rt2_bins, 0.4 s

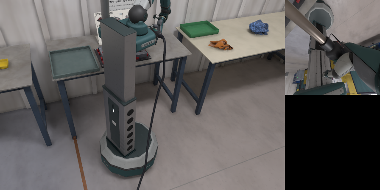R 316 136 1194, -100 4 -5, 1 -57 -82, 74, tips 15 9 125, 26 141 99, 5 55 109. Base. Camera -841 -1011 2044, 51 53 -68, 75 -66 5

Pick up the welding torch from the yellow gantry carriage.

0 121 129 102 115 128 123 99 128 128 128 128 128 128 128 128 128 128 128 128
